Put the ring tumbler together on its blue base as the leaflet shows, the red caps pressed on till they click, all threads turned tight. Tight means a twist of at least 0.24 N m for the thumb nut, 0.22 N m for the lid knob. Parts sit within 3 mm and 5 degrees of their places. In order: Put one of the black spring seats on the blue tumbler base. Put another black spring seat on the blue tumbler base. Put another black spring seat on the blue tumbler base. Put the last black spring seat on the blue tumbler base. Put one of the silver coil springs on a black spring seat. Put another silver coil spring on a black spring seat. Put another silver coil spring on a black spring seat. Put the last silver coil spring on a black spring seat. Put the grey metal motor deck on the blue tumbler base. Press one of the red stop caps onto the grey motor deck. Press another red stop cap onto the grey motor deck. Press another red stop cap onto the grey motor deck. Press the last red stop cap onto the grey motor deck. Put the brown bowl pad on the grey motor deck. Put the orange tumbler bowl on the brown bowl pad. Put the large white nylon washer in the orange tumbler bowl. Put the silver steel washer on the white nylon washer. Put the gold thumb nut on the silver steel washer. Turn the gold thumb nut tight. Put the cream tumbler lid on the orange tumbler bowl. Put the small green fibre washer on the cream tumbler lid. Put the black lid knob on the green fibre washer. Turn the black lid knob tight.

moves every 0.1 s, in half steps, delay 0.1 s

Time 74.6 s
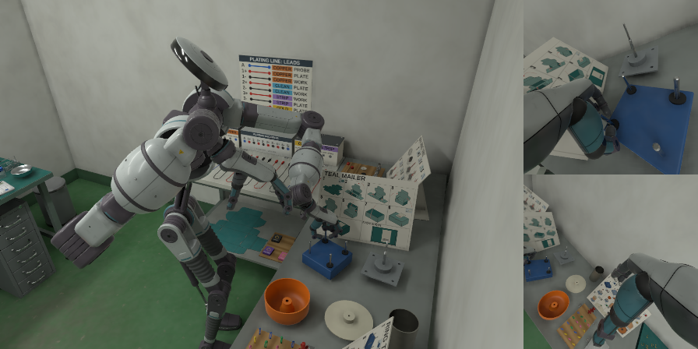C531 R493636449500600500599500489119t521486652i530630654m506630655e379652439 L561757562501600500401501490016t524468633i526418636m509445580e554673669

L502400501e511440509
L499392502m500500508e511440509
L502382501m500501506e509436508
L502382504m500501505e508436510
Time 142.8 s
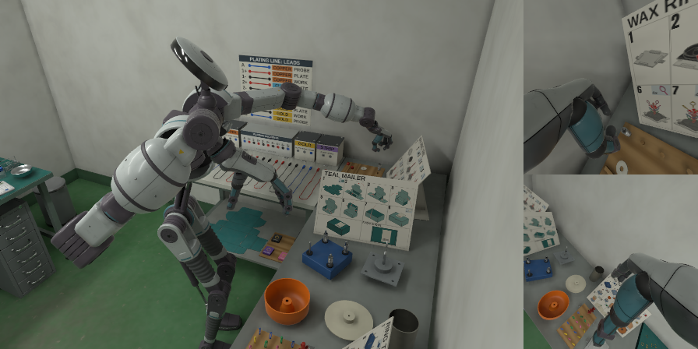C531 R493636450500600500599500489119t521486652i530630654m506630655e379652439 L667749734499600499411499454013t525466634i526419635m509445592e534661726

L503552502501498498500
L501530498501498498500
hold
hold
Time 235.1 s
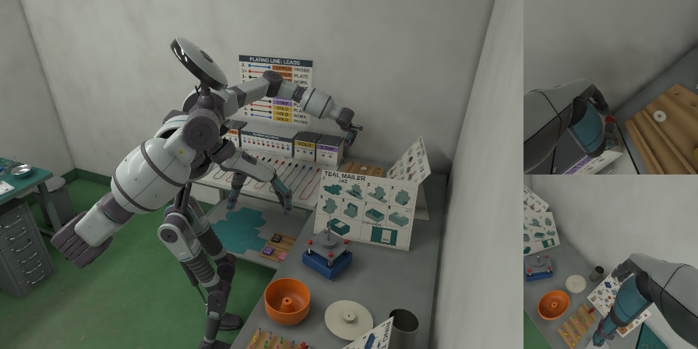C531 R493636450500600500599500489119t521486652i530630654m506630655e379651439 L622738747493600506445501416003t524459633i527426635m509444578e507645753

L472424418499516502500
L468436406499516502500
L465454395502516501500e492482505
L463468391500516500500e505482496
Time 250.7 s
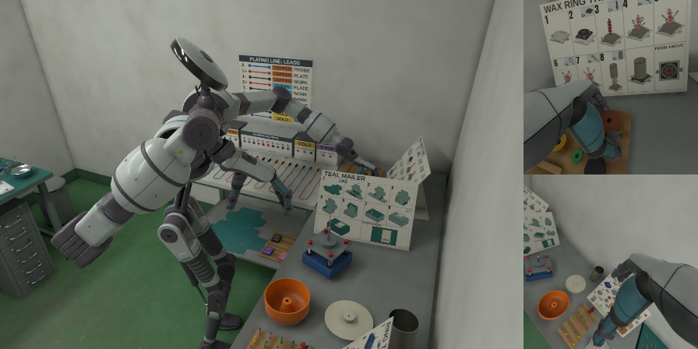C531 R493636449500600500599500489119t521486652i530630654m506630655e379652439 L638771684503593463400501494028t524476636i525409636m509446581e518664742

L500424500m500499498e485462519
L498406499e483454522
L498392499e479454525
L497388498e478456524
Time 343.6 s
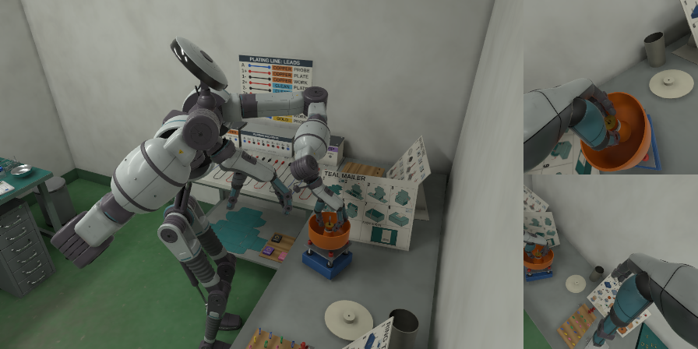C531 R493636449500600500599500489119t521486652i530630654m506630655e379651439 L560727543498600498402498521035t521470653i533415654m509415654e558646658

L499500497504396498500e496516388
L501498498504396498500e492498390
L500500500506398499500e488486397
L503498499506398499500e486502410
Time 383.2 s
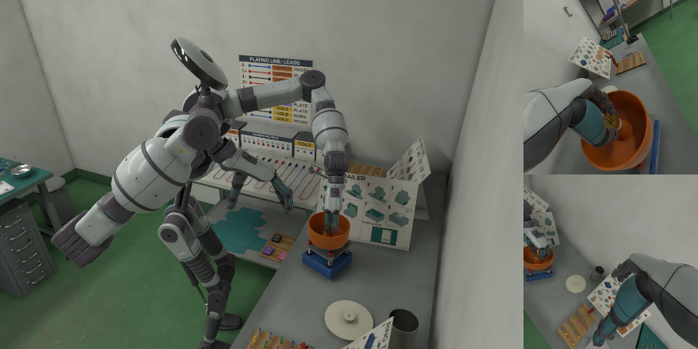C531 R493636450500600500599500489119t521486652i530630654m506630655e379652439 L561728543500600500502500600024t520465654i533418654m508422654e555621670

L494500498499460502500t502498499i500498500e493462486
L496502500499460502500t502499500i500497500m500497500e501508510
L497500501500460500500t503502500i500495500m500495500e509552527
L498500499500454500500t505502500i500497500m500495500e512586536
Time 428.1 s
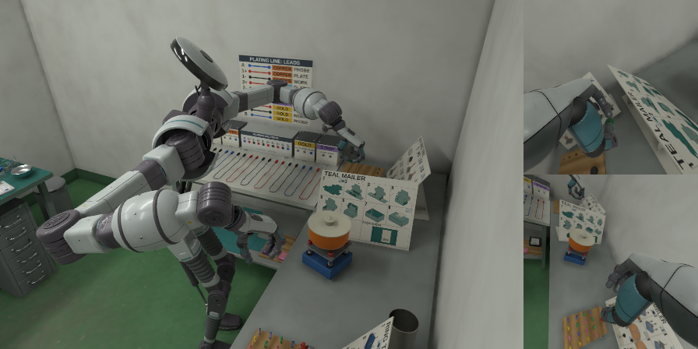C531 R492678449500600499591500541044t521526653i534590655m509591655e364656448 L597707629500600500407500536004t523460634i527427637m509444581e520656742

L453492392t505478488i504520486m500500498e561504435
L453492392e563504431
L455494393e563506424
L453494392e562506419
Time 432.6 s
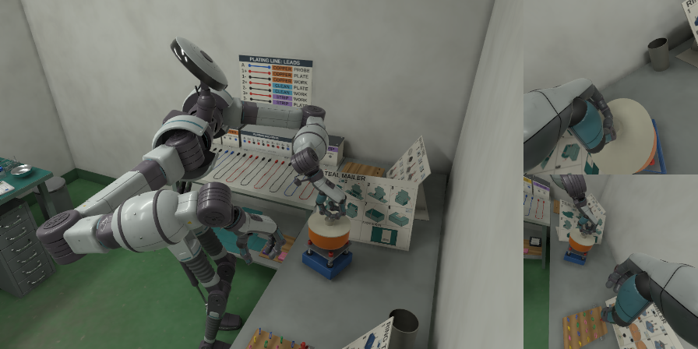C531 R492678449500600499591500541044t521526653i534590655m509591655e364656448 L561719543500600500407500537000t525448631i528434635m509446588e556667668

Lm500500496
Lt503483491m500500496
Lm500500496
Lm500500496
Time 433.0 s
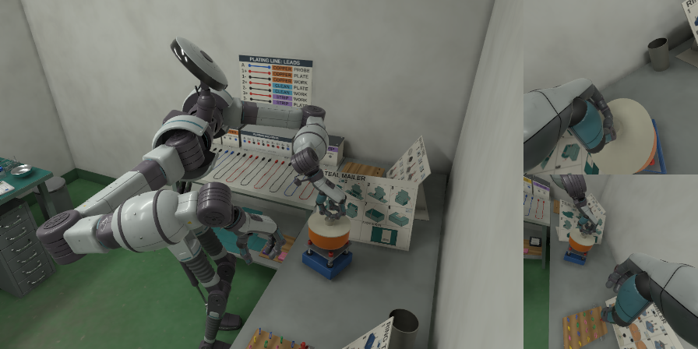C531 R492678449500600499591500541044t521526653i534590655m509591655e364656448 L561719543500600500407500537000t525448631i528435635m509446583e556667668

Lm500499497
hold
L500494500t502490494i503511492m500500502
L500480500t501505500i500496498m500500507
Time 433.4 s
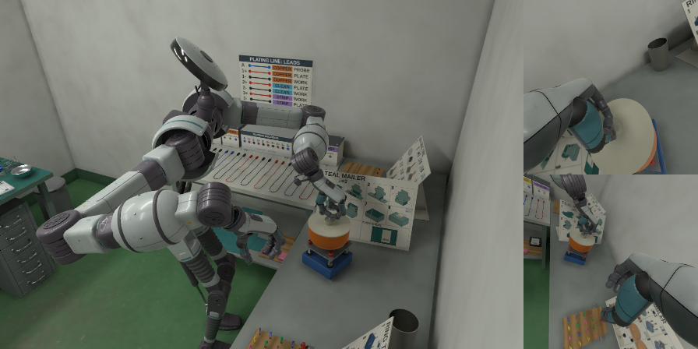C531 R492678449500600499591500541044t521526653i534590655m509591655e364656448 L561719543500600500407500537000t524448631i528434635m509445579e556667668

L500460500t500517502i498484500m500502510
L500444500t500519504i498482501m500500507e505466496
L500434500m500500507e506458494
L500432500t499506501e506458494
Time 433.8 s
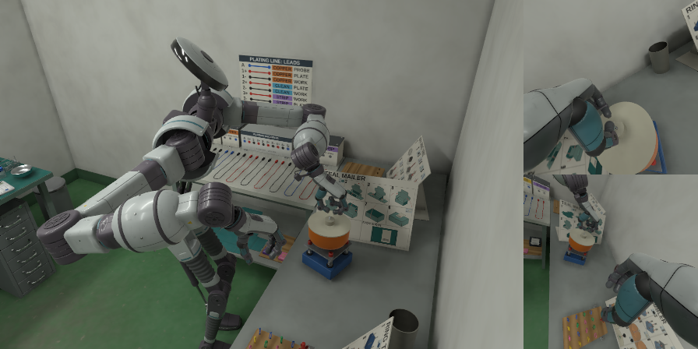C531 R492678450500600499591500541044t521526653i534590655m509591655e364656448 L561710543500600500407500537011t525464633i526419635m509446589e557661668

L500442500e503466495
L500452500
L500472500
L500490500
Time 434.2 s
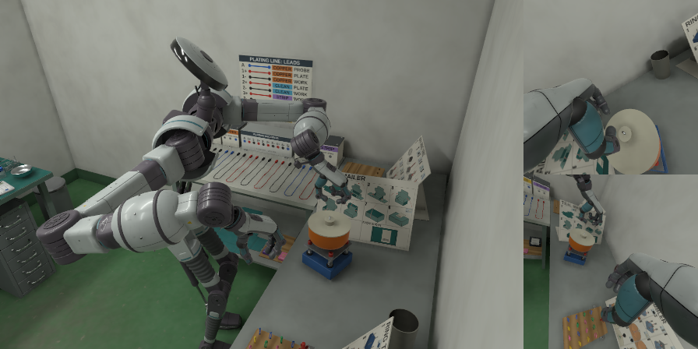C531 R492678449500600499591500541044t521526653i534590655m509591655e364656448 L561699543500600500407500537015t524467634i526416635m509446593e557655667

hold
hold
hold
B500498500
B499495499
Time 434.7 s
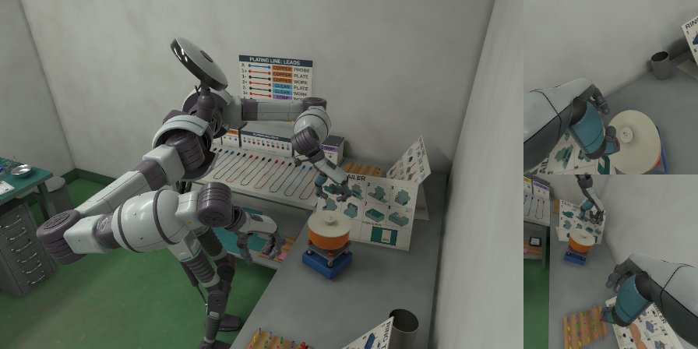C531 R492678449500600499591500541044t521526653i534590655m509591655e364656448 L561698543500600500407500537015t524467634i526416635m509446593e557655667

B498491498
B497487497
B497483497
B496479496
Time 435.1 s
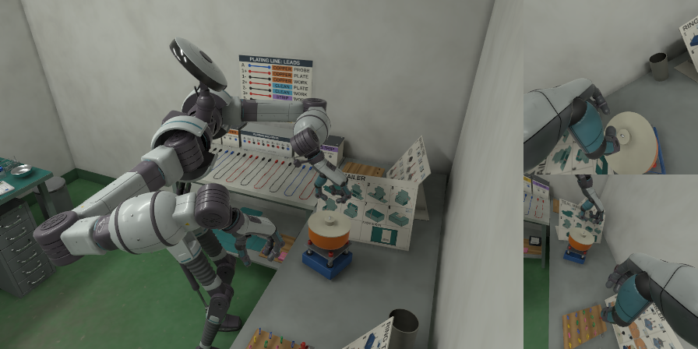C531 R491678446500600499592500540044t521526653i534590655m509591655e362656445 L560698540500600500407500537015t524467634i526416635m509446593e556655664

B496476496
B495472495
B495470495
B494467494
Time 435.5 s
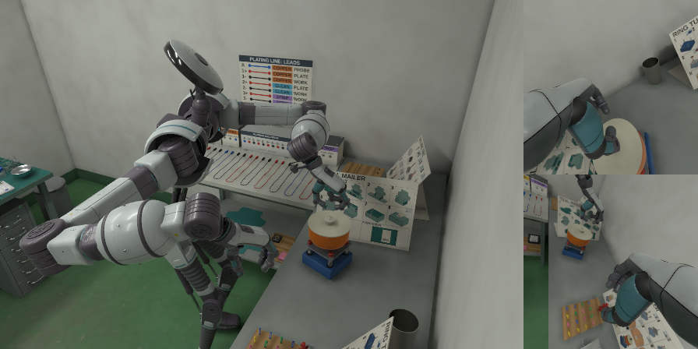C531 R486678435500600499592500539044t521526653i534590655m509591655e356656434 L556698527500600500408500538015t524467634i526416635m509446593e554655649

B493465493
B493462493
B493461493
B493460493
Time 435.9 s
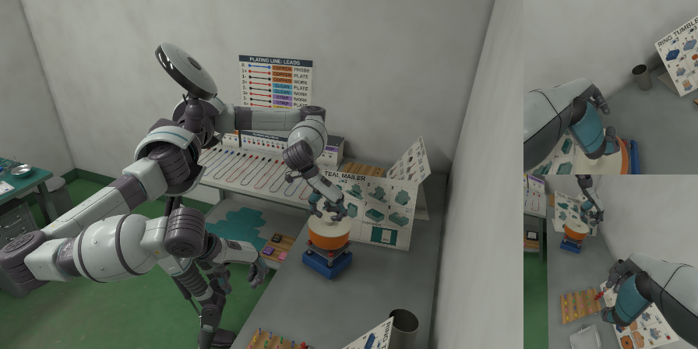C531 R478678419500600499593500537044t521526653i534590655m509591655e348656420 L550698510500600500408500540015t524467634i526416635m509446593e550655632

B492460492
B492459492
B492459492
B492459492
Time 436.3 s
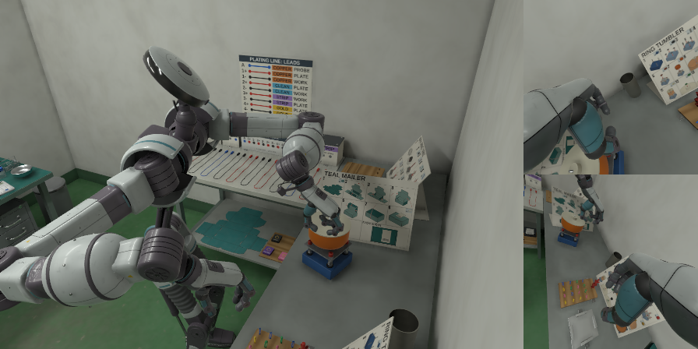C531 R469678402500600499594500535044t521526653i534590655m509591655e339656406 L543698491500600500409500542015t524467634i526416635m509446593e546655613

B493460493
B493461493
B493463493
B493466493
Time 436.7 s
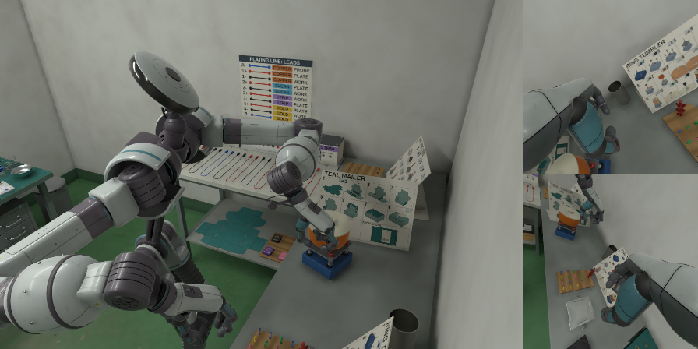C531 R460678385500600499594500533044t521526653i534590655m509591655e330656392 L536698473500600500410500544015t524467634i526416635m509446593e541655595

B494468494
B495470495
B495473495
B496477496
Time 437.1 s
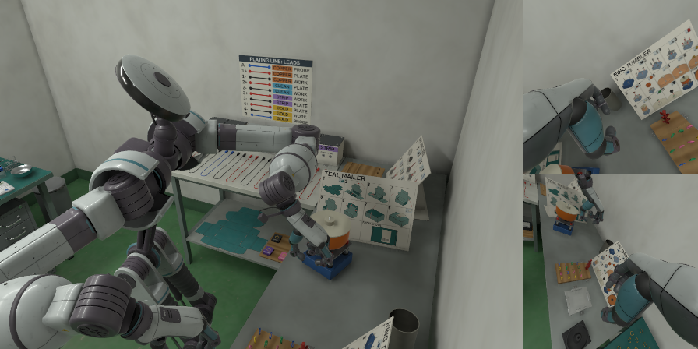C531 R452678372500600499595500532044t521526653i534590655m509591655e323656381 L529698459500600500411500546015t524467634i526416635m509446593e537655581

B496481496
B497484497
B498488497
B499492499
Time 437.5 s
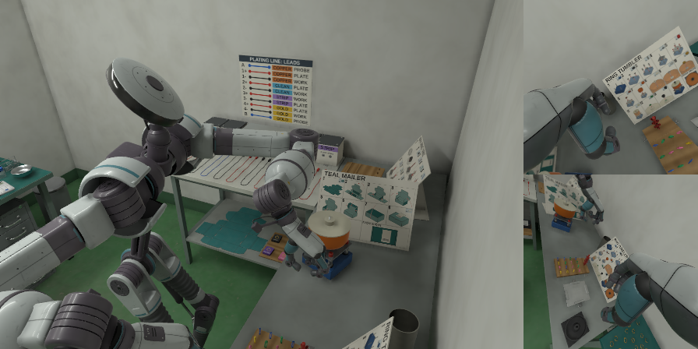C531 R447678364500600499595500531044t521526653i534590655m509591655e319656376 L526698450500600500411500546015t524467634i526416635m509446593e535655573

B499496499
hold
hold
hold
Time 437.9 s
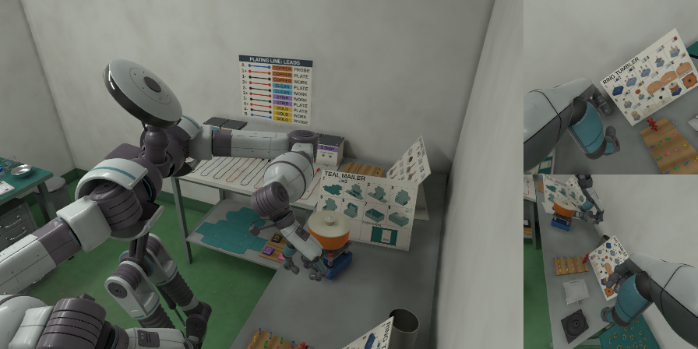C531 R447678362500600499595500530044t521526653i534590655m509591655e318656375 L525698448500600500412500547015t524467634i526416635m509446593e535655572

hold
hold
L507502514
L515502536499502502500
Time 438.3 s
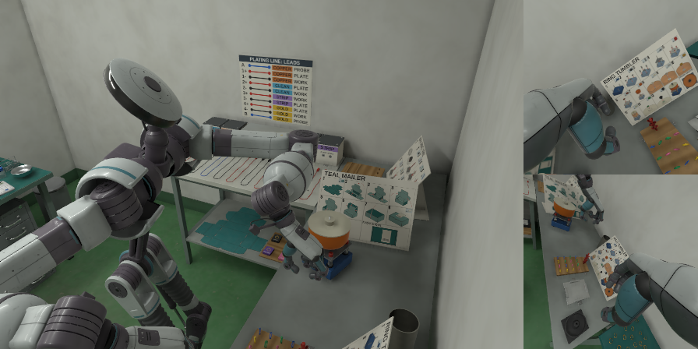C531 R446678362500600499595500530044t521526653i534590655m509591655e318656375 L525698448500600500412500547015t524467634i526416635m509446593e535655573

L525502557
L529500569496504502500e494504584
L536502580496504502500e489504602
L541502588496504502500e481506614
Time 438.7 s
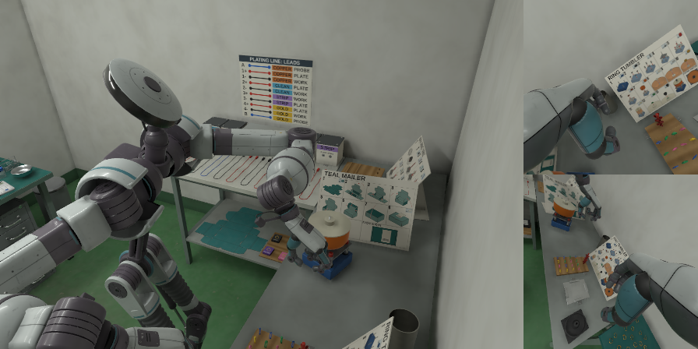C531 R447678363500600499595500530044t521526653i534590655m509591655e318656375 L530699460499600498413500549015t524467634i526416635m509446593e533657589

L544504597495504504500e473508623
L546504603495504504500e466506628
L548506607495504504500e458506628
L548502607495504504500e452502623
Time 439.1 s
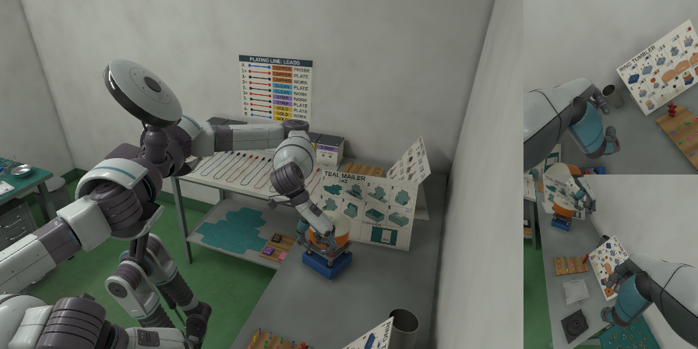C531 R446678362500600499595500530044t521526653i534590655m509591655e318656375 L539700480497600495414500551015t524467634i526416635m509446593e527658615

L548504607495504504500e445500619
L548504607496506502500
L548504607496506502500
L548506607495504504500
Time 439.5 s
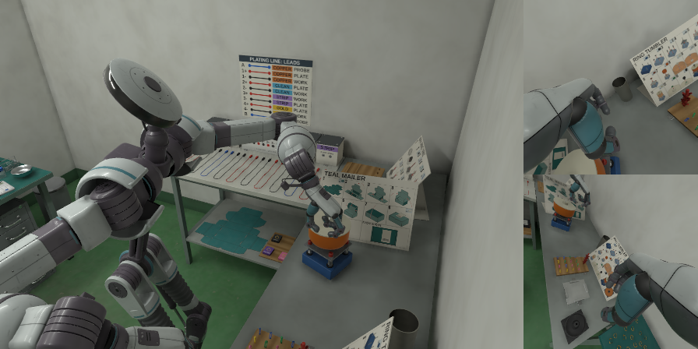C531 R446678362500600499595500530044t521526653i534590655m509591655e318656375 L549700502495600492416500554015t524467634i526416635m509446593e515658638

L549504605495504504500e436492589
L549504605497504505500e435488582
L549504605495504504500e435488575
L548504607495504504500
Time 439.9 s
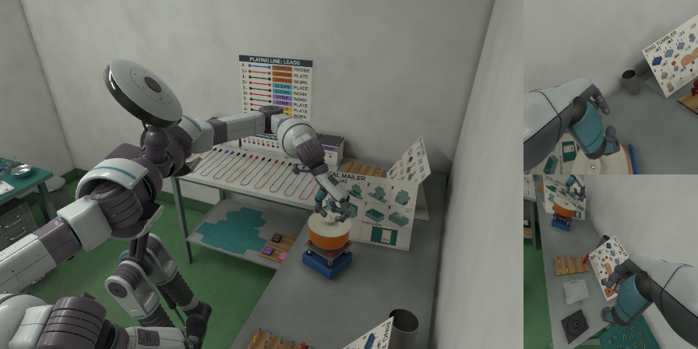C531 R446678363500600499595500530044t521526653i534590655m509591655e318656375 L558701523492599489418500557015t524467634i526416635m509446593e501656655

L548506607495506504500
L549502605496506502500
L549506605496504502500
L549510605496504502500e452490538
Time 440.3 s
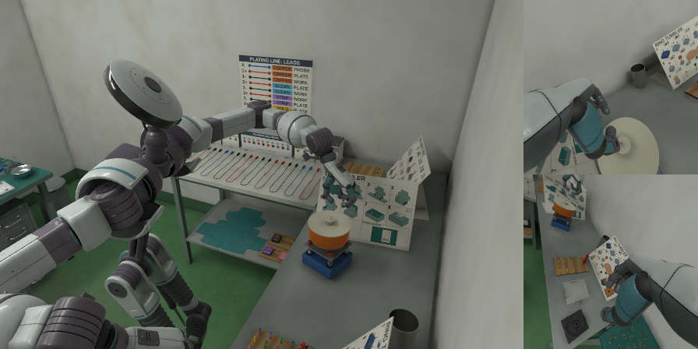C531 R446678363500600499595500530044t521526653i534590655m509591655e318656375 L568702545490599486420500560015t524467634i526416635m509446593e489656666

L547518604
L543534596
L530568579
L523588557
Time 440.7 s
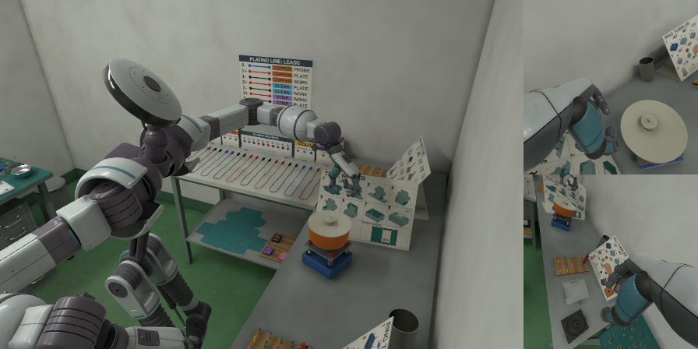C531 R446678362500600499595500530044t521526653i534590655m509591655e318656375 L577707566489598485421501561015t524467634i526416635m509446593e482656672

L509606530
L499612509e499522497
L492614495
L490612489
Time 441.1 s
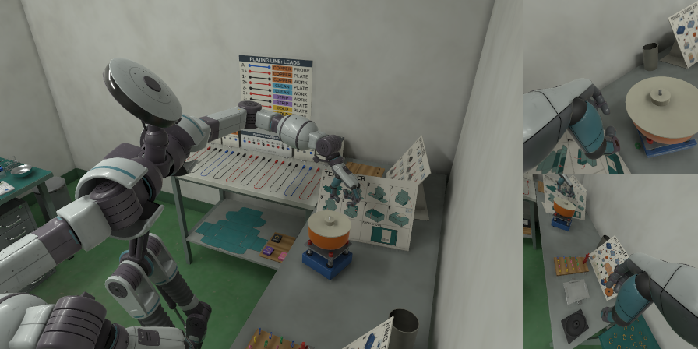C531 R447678363500600499595500530044t521526653i534590655m509591655e318656375 L579728571489598485421500561015t524467634i526416635m509446593e481661671

L488614490
L489610491
L491600492e510528488
L493586493
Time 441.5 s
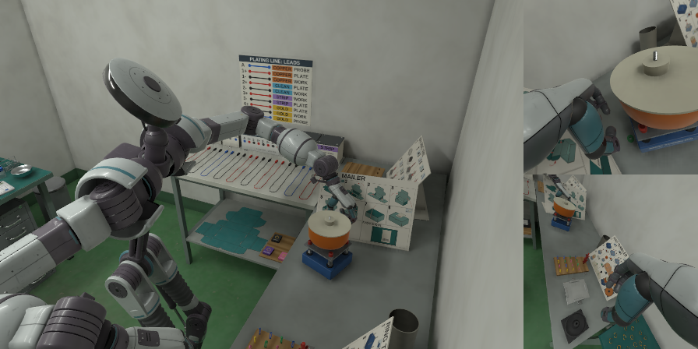C531 R446678362500600499595500530044t521526653i534590655m509591655e318656375 L576751569489598485421500561015t524467634i526416635m509446593e483668669

L493572496
L493560493
L494546494
L497534498
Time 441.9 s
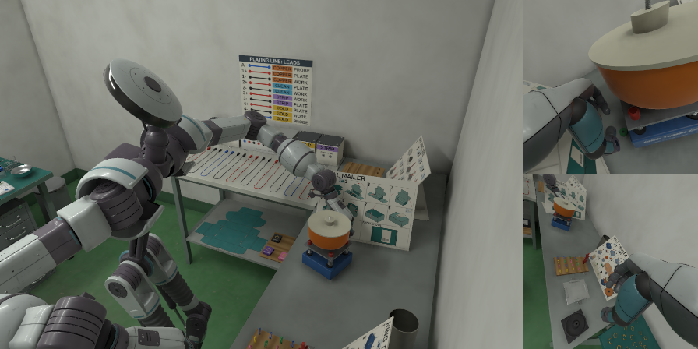C531 R446678362500600499595500530044t521526653i534590655m509591655e318656375 L575765568489598485421500561015t524467634i526416635m509446593e484673666

L500518500
hold
hold
L498500499
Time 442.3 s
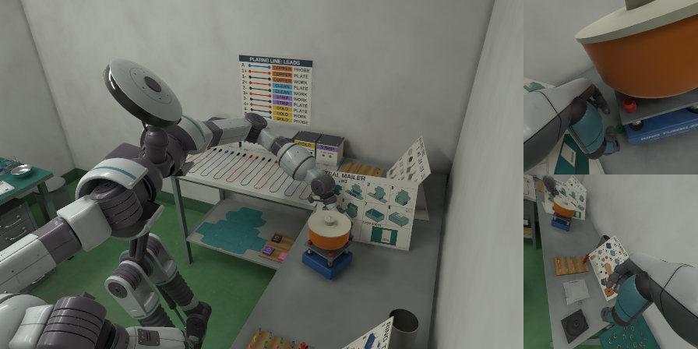C531 R446678362500600499595500530044t521526653i534590655m509591655e318656375 L575769568489598485421500561015t524467634i526416635m509446593e484674666

hold
hold
hold
L495514497499500502500
L490530494
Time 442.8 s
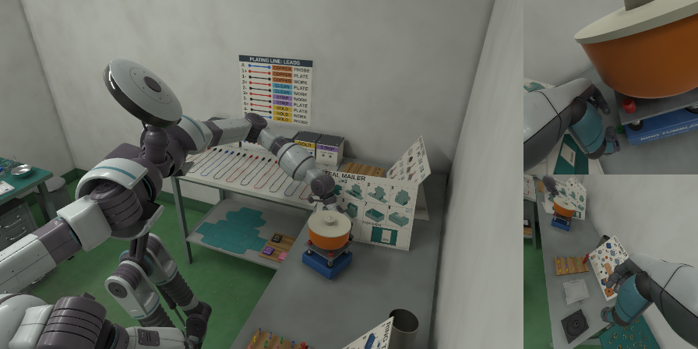C531 R446678362500600499595500530044t521526653i534590655m509591655e318656375 L575770568489598485421500561015t524467634i526416635m509446593e484674666

L487540491
L491536492
L494532494
L497528498
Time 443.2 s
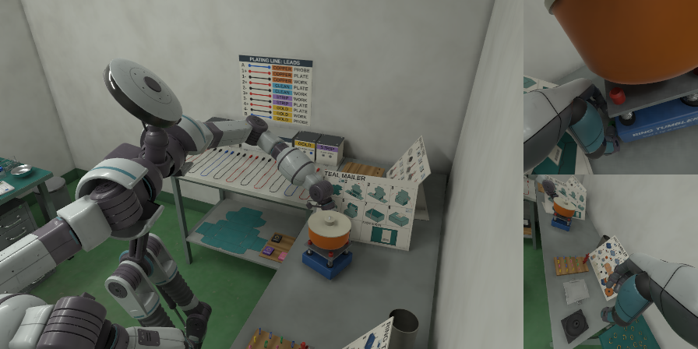C531 R447678362500600499595500530044t521526653i534590655m509591655e318656375 L572777566488598485421500561015t524467634i526416635m509446593e485678664

L500518500
L502512501
hold
hold
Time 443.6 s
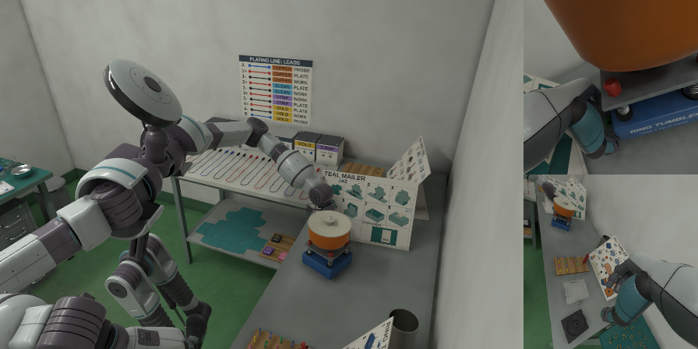C531 R446678362500600499595500530044t521526653i534590655m509591655e318656375 L572780566489598485421500561015t524467633i526416635m509446593e485679664

Lt500501500
hold
Lt500498500i500502500
Lt500495500i500505500
hold
Li500504500
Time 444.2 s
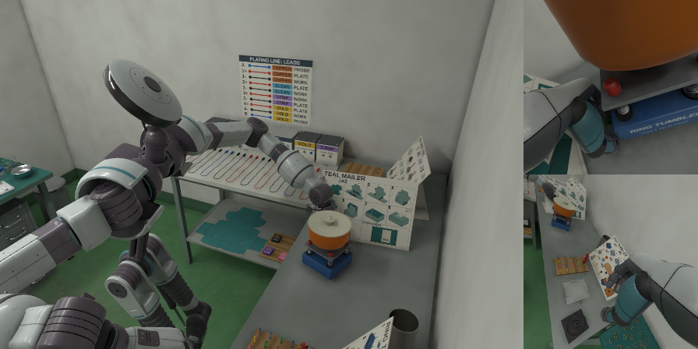C531 R446678362500600499595500530044t521526653i534590655m509591655e318656375 L572780566489598485421500561010t524464633i526420635m509446593e485679664

Li501504501
Li501504501
Lt500499501i501504501
Lt500498500i500505500
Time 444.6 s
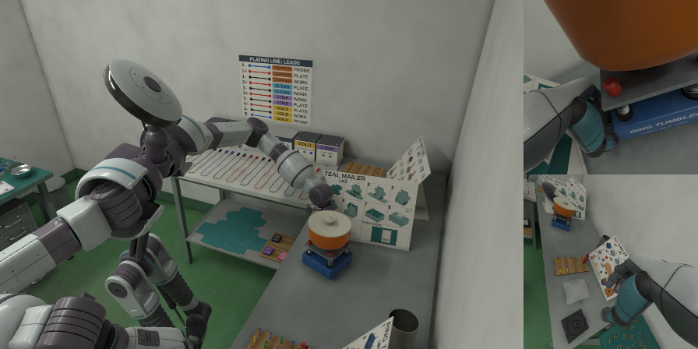C531 R446678362500600499595500530044t521526653i534590655m509591655e318656375 L573780566489598485421500561006t524462633i527425635m509446593e485679664

Lt500497500i500505500
Lt500496500i500505500
Lt501494497i501507496m500500499
Lt502486493i503514491m500500496
Lt503479489i504520487
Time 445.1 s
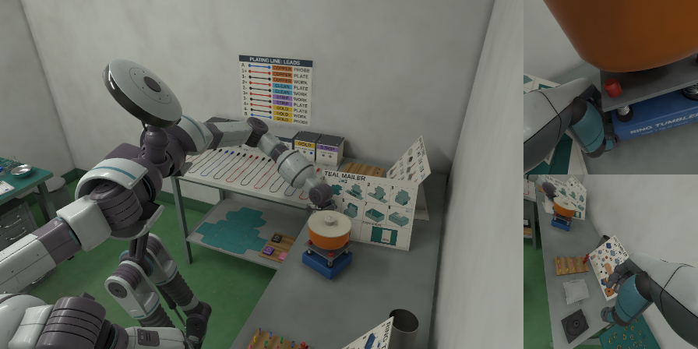C531 R446678362500600499595500530044t521526653i534590655m509591655e318656375 L573780566489598485421500561005t524462633i527427636m509446592e485679664

L497500501m500500496
L497492501t503478490i504521488m500500496e501490503
L500486500t502480490i502520488m500500496e501488503
L503478499t502484492i502516491m500500496e500488504
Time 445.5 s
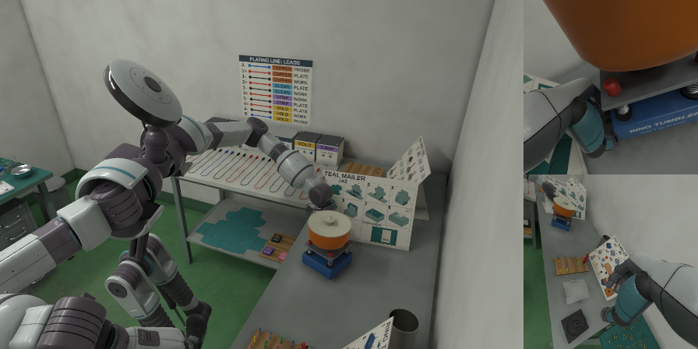C531 R447678362500600499595500530044t521526653i534590655m509591655e318656375 L572779566489598485421500561004t524461634i527427636m509446587e485677664

L500474500t501487494i502512493m500500496e496488507
L502464504t501489495i500510494m500500496e494484510
L506446506m500500496e495476511
L506438506m500500497
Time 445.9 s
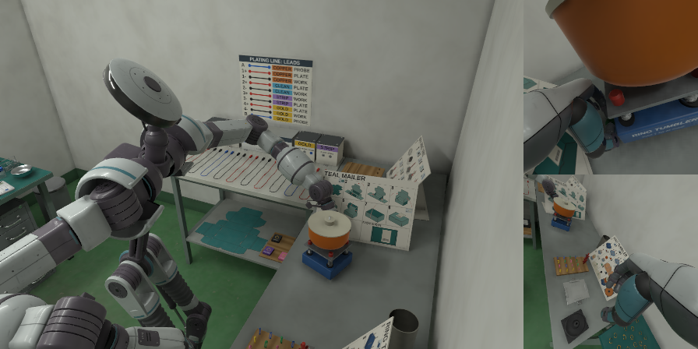C531 R446678362500600499595500530044t521526653i534590655m509591655e318656375 L573772566489598485421500561005t524461634i527427636m509446582e484674666

L507422507
L509412508m500498498
L511402509t501488494i502511494
L507404507
